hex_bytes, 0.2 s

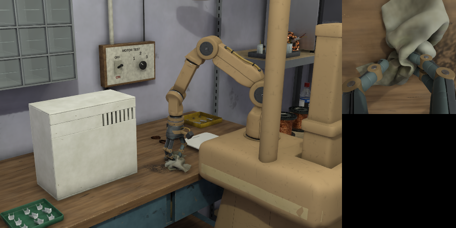R 17 549 1308, 0 100 0, -75 0 -67, 26, tips 0 -21 122, 10 19 123, -10 19 123. Camera 578, 0 28 96, 100 0 0

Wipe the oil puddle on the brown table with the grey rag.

8027F97B5800800800A368007918028008697F98008737FA
